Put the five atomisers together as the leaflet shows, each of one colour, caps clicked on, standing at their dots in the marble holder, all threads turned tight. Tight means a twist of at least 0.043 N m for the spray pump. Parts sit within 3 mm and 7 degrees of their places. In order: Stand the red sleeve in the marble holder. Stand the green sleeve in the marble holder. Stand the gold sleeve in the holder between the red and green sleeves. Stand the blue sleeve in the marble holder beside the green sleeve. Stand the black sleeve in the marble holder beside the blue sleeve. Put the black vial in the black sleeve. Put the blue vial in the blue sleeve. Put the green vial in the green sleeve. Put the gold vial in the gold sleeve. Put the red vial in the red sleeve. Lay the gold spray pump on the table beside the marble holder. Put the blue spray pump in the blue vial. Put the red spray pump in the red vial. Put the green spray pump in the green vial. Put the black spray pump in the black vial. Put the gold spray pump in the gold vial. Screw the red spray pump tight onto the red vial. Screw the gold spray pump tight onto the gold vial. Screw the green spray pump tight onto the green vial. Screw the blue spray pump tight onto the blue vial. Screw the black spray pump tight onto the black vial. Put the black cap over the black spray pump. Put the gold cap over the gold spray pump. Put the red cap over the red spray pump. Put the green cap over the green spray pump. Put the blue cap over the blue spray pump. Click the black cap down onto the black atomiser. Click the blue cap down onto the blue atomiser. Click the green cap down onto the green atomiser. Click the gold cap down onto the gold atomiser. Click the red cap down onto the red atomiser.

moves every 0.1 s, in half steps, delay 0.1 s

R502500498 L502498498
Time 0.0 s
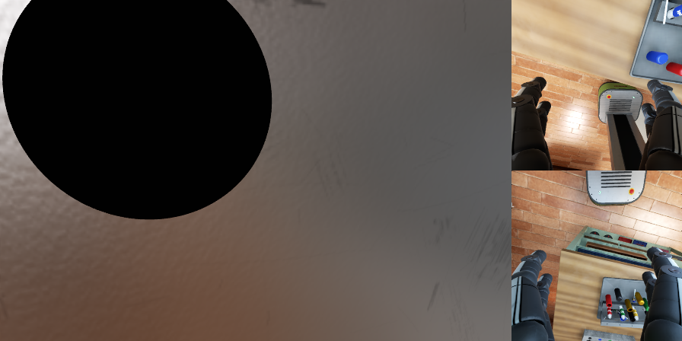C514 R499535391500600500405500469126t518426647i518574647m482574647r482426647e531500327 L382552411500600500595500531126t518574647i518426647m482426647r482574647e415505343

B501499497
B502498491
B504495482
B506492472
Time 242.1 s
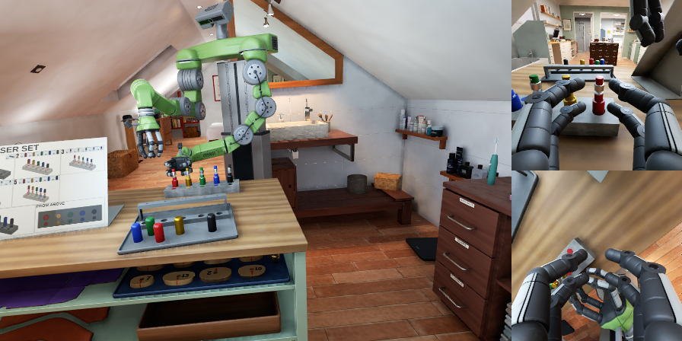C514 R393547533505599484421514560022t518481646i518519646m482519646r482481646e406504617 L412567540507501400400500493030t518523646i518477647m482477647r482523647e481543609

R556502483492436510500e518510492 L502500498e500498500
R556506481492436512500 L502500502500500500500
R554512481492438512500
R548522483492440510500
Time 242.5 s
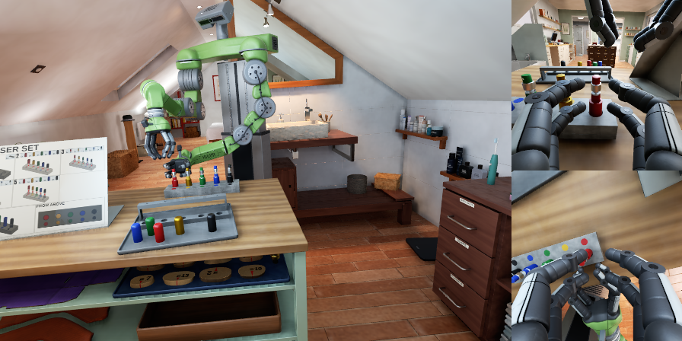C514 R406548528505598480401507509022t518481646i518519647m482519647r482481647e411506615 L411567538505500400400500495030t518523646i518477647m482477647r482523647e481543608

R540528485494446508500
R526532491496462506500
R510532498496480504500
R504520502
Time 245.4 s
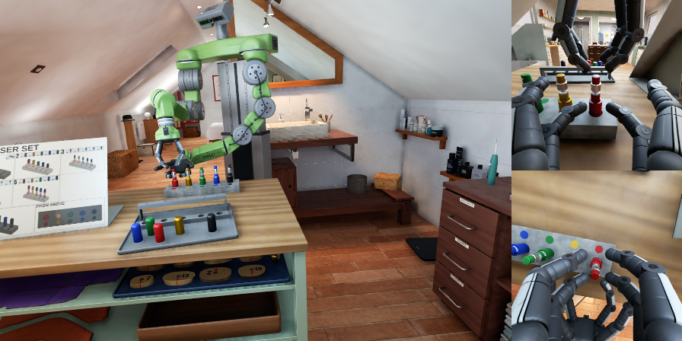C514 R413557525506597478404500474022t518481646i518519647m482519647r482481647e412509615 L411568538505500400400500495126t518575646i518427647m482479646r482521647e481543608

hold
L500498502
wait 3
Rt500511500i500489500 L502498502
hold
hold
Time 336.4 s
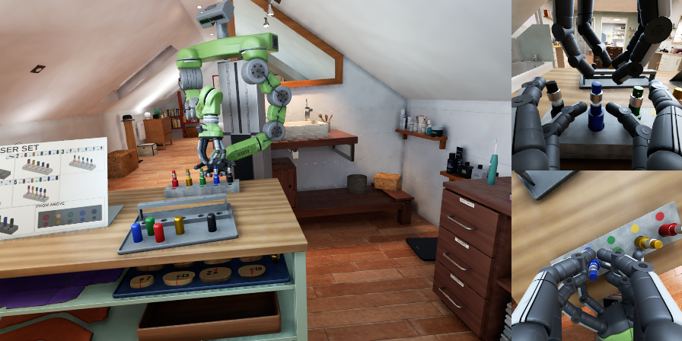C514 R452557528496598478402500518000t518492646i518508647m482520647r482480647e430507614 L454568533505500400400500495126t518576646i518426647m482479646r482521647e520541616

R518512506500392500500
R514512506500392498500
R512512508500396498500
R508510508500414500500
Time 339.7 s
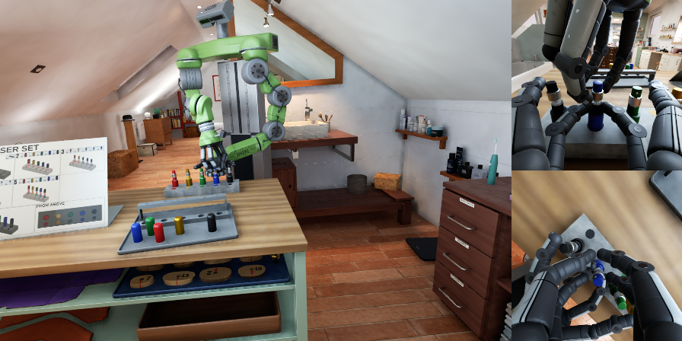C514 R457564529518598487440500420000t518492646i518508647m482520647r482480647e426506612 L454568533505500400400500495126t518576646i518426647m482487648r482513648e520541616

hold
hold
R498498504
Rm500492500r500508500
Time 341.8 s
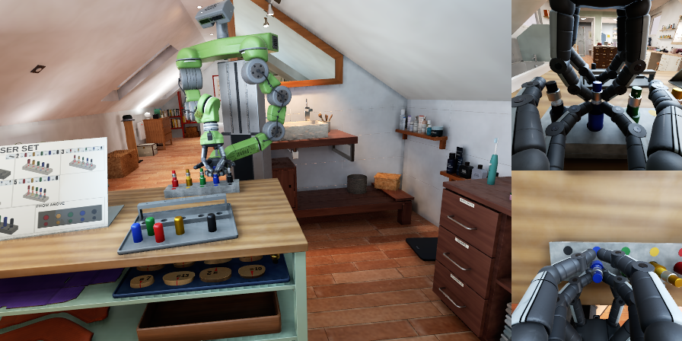C514 R454564527500597478400500501000t518492646i518508647m482513648r482487648e429510614 L453568533505500400400500495126t518576646i518426647m482487648r482512648e520542616

R488502506500606500500
R488502510500606500500
R490500512500606502500e510500486 Le496488500
R492500514500606502500e517486468 Le496490500
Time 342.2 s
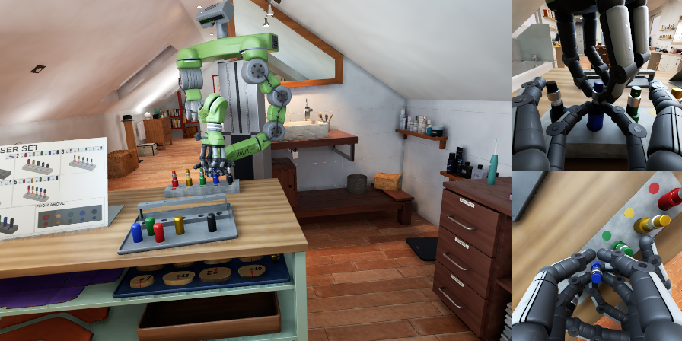C514 R451565528484598485431500573000t518492646i518508647m482512647r482486648e433510610 L453568533505500400400500495126t518576646i518426647m482488648r482513648e520542616

R494502514500606500500
R496502514500604500500
R498500516500604500500
R500500516500606500500
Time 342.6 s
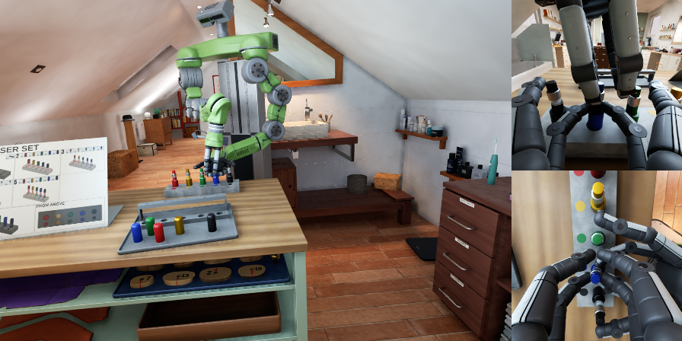C514 R450565531478597500503501600000t518492646i518508647m482512647r482486648e436508603 L453568533505500400400500495126t518576646i518426647m482489648r482513648e519540615

R502502516502606500500
R504500514502606498500
R506500512500606498500
R508502512500606500500
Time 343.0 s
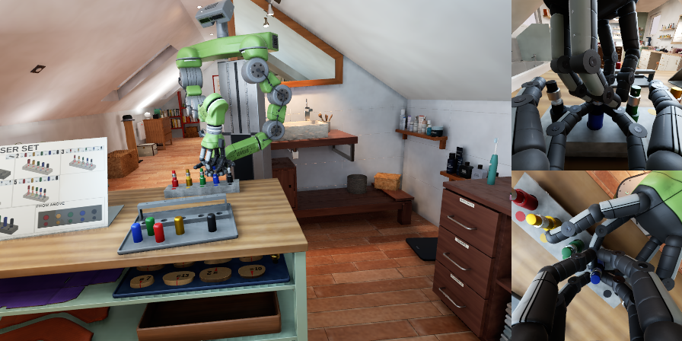C514 R451565534486598518580501559000t518492646i518508647m482512647r482486648e435508596 L453568534505500400400500495126t518576646i518426647m482489648r482513648e520540615

R510500510500606498500e484514490
R512500508500604498500e482516500
R512502506500606498500e480522507
R512502502502606498500 Le496496500
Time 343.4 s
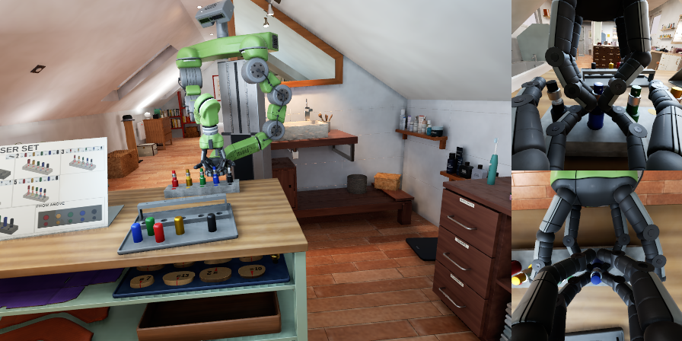C514 R454565535500598522600501494000t518492646i518508647m482512647r482486648e432510595 L454568534505500400400500495126t518576646i518426647m482488648r482513648e520540615

R510500500500606498500
R510500498500606498500
R508500496500606498500
R508500494500606498500
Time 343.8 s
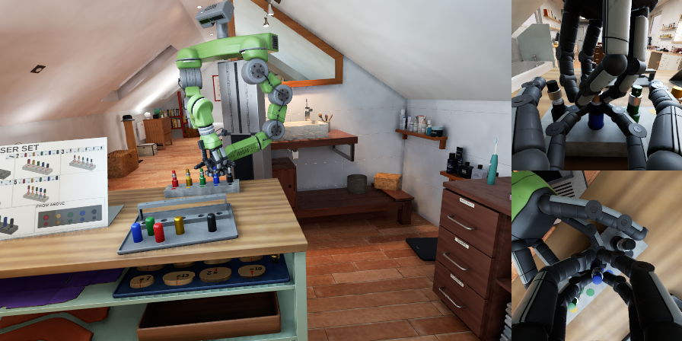C514 R456565533516598514565501424000t518492646i518508647m482513648r482488648e429519598 L454568534505500400400500495126t518576646i518426647m482487648r482512648e520540615

R506500494498606498500
R502500494498602498500
R500500494498586498500
R500498496500562498500
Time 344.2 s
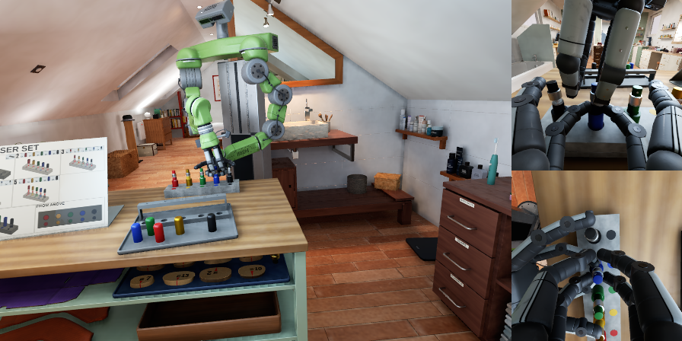C514 R457565531521598498492500400000t518492646i518508647m482513648r482488648e427528603 L454568533505500400400500495126t518576646i518426647m482487648r482511647e520540616

R500500498500534498500
R502500500498512498500
hold
hold
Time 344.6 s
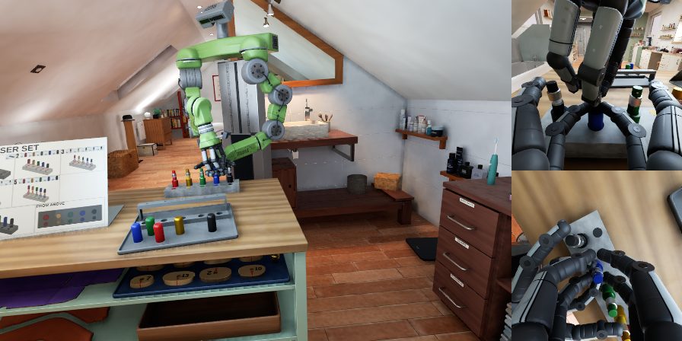C514 R457565529521597492463500407000t518492646i518508647m482513648r482488648e427531605 L454568533505500400400500495126t518576646i518426647m482487648r482511647e519540616

R500500504m500505500r500495500
Rm500511500r500487500
Rm500512499r500489499
Rm500512499r500490500
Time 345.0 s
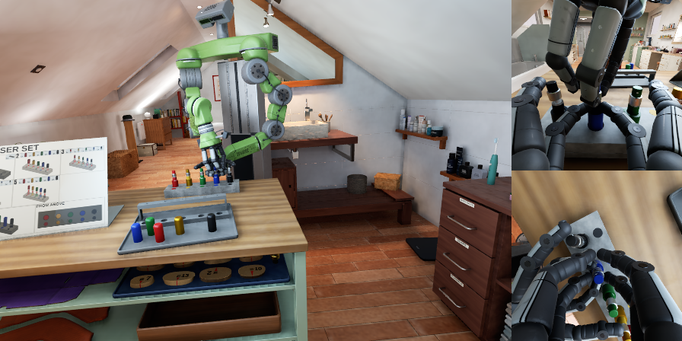C514 R457565530521597491463500407000t518492646i518508647m482519648r482482647e427531605 L454568533505500400400500495126t518576646i518426647m482487648r482511647e519540616

R500498502500500500500m500501500r500499500
Rm500496500r500503500
Rm500493500
hold
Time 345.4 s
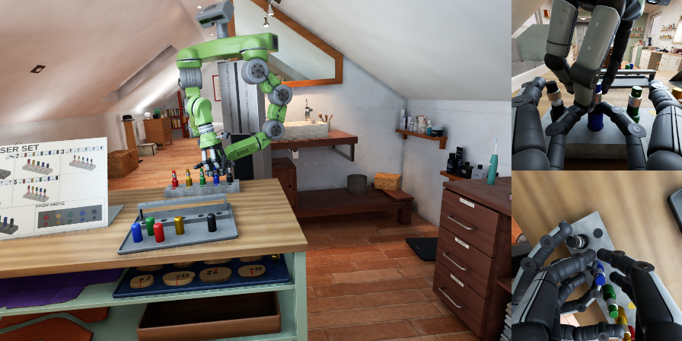C514 R457565530521597492463500407000t518492646i518508647m482524647r482478647e427531605 L454568533505500400400500495126t518576646i518426647m482487648r482511647e519540616

hold
hold
R500498506500476500500
R500498508500448500500
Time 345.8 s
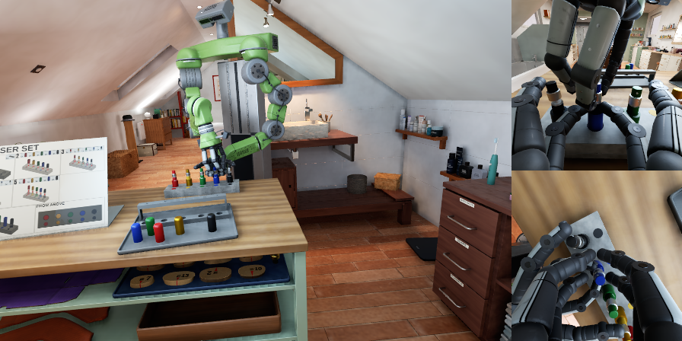C514 R458565530521597493470500405000t518492646i518508647m482520647r482480647e427530605 L454568533505500400400500495126t518576646i518426647m482487648r482511647e519540616

R498498510500422500500
R498498512500404500500
R496498512500396500500
R494498512500394500500
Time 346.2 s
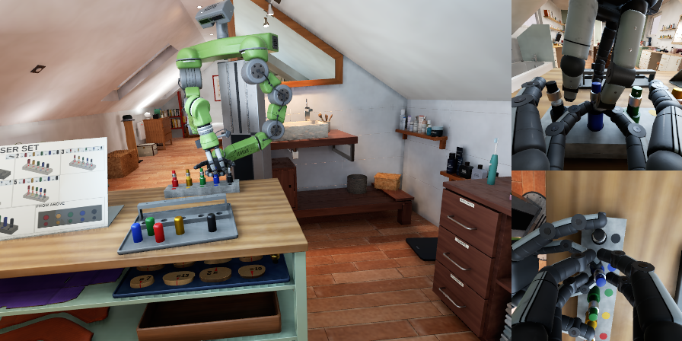C514 R457565532522597506526500403000t518492646i518508647m482520647r482480647e427526602 L454568533505500400400500495126t518576646i518426647m482487648r482511647e519540616

R492496512500394500500
R492498510500394500500
R490498508500394500500
R488498506500394500500
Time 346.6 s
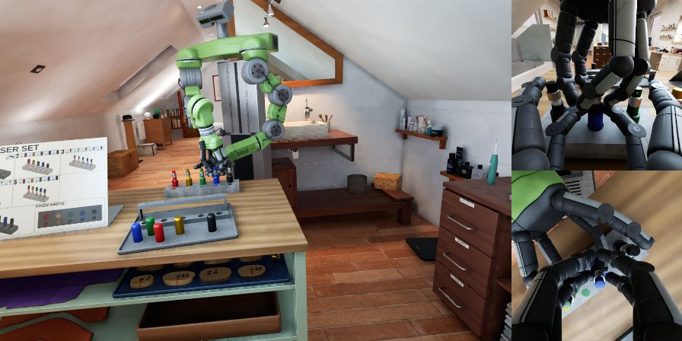C514 R456565534511597520587500451000t518492646i518508647m482520647r482480647e430517596 L454568533505500400400500495126t518576646i518426647m482487648r482511648e519540616

R486498504500394500500
R488498502498394500500
R488498500498392500500
R488498496500394500500
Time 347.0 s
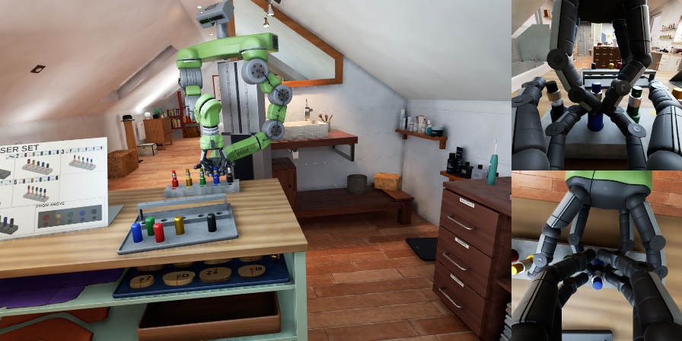C514 R453565535494598521596500528000t518492646i518508647m482520647r482480647e433508595 L454568533505500400400500495126t518576646i518426647m482487648r482511648e519540616

R490498494500394500500
R492498492500394500500e511486520 Le500502500
R494500492500394502500e507492526 Le500504500
R496498492498396500500e501502530 Le500504500
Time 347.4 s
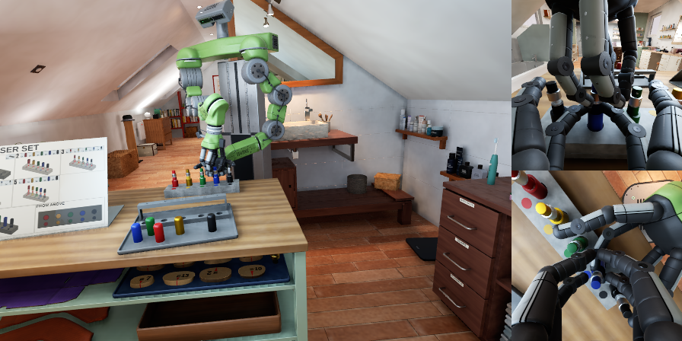C514 R450565532480597511546500589000t518492646i518508647m482520647r482480647e436504598 L454568533505500400400500495126t518576646i518426647m482487648r482511648e519540616

R498500492500396500500
R500498490500394500500
R502498490500394500500
R504498490498396500500
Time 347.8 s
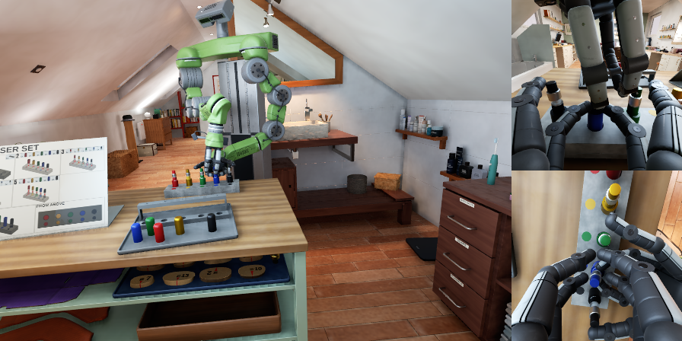C514 R450565529479597493469500595000t518492646i518508647m482520647r482480647e435506604 L454568533505500400400500495126t518576646i518426647m482487648r482511648e520541616

R506498492498394500500
R508498494500394500500
R510500496500396500500
R512500498500396500500
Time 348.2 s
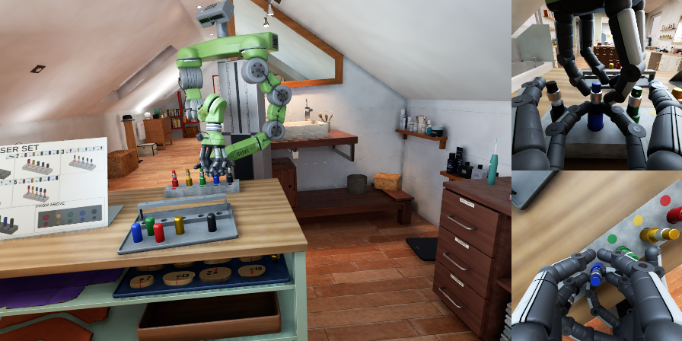C514 R452565527490597480410500544000t518492646i518508647m482520647r482480647e432508611 L454568533505500400400500495126t518576646i518426647m482487648r482511648e520541616

R512498500500394500500
R510498502500394500500
R510500506500394500500
R510498508500398500500e488500490
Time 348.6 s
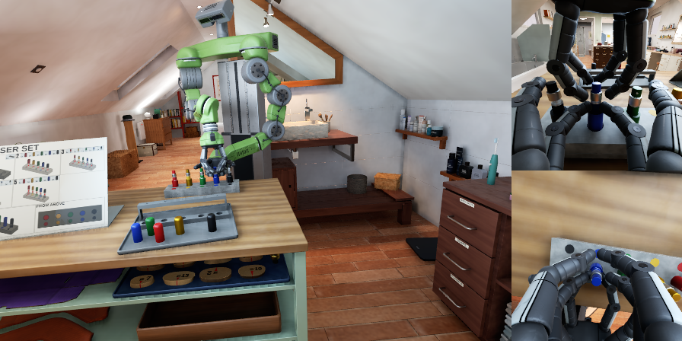C514 R455565526509598480409500457000t518492646i518508647m482520647r482480647e428507613 L454568533505500400400500495126t518576646i518426647m482487648r482511648e520541616

R506498508500416498500e492508488 Le500498500
R504498506500436498500
R502496504500464500500
R500500504500488500500
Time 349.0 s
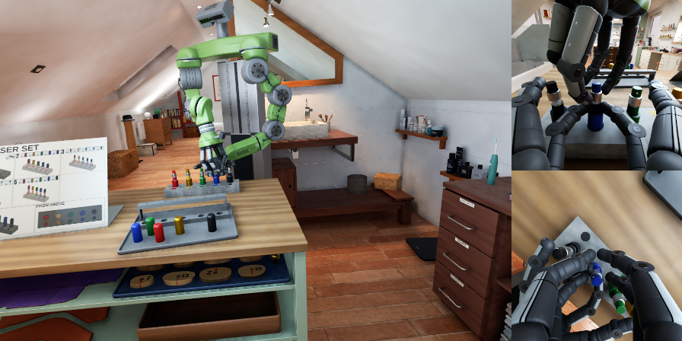C514 R457565527518597486438500421000t518492646i518508647m482520647r482480647e427508611 L454568533505500400400500495126t518576646i518426647m482487648r482511648e520540616

hold
hold
Rm500492499r500509499
Rm500485497r500516497
hold
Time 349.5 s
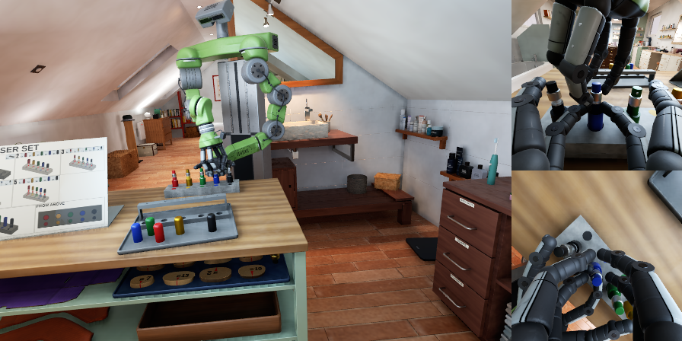C514 R457565528518597487440500420000t518492646i518508647m482516647r482484647e427508611 L454568533505500400400500495126t518576646i518426647m482487648r482511648e520540616

Rm500486496r500516495
Rm500483494r500518494
hold
Rm500483494r500517494
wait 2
R498500500500524500500
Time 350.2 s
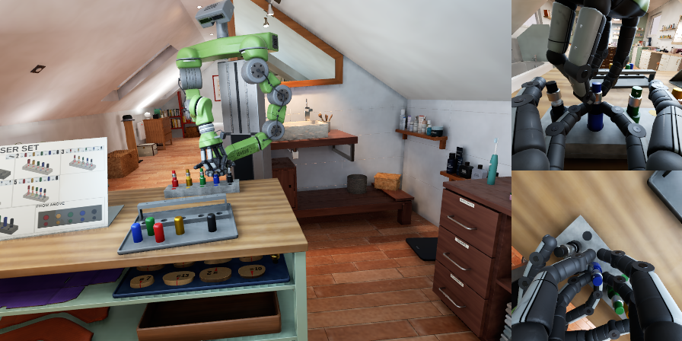C514 R457565528518597487440500420000t518492646i518508647m482513648r482486648e427508611 L454568533505500400400500495126t518576646i518426647m482487648r482511648e519540616

R496500498500552500500
R492500498498576500500
R490498496498594500500
R488500498500604500500
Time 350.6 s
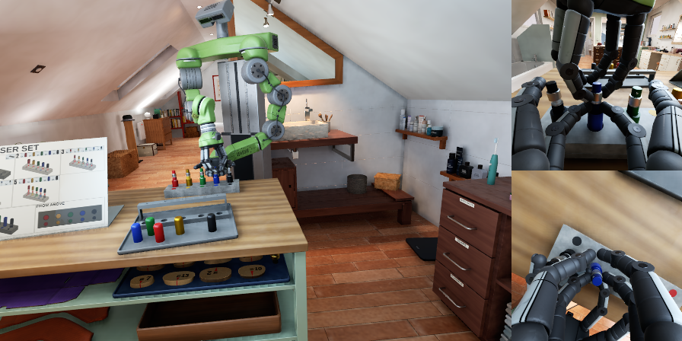C514 R455565527511597480412500453000t518492646i518508647m482513648r482486648e427510613 L454568533505500400400500495126t518576646i518426647m482487648r482511648e519540616

R488500500500606500500
R488500502500606500500
R488500504500606500500
R490500506500606500500
